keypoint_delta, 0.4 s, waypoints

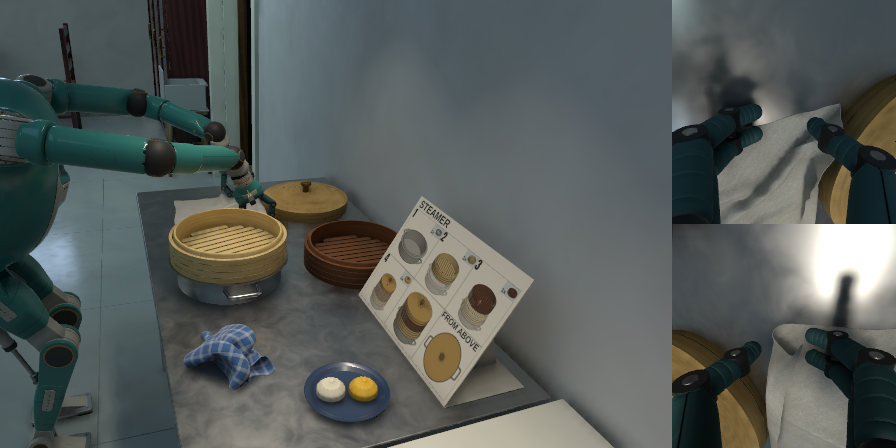R -191 738 1582, 36 93 13, -87 38 -33, 42, tips 0 -31 145, 12 28 146, -12 28 146. L -295 740 1844, 35 93 13, 91 -37 18, 42, tips 0 31 145, 12 -28 146, -12 -28 144. Base. Camera 764, 2 42 91, 100 -6 0

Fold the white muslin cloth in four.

R501498502503498502493502498t500498500i500505500m500505500 L499502500509496502487504498t500501500i500492501m500485504 B501500500
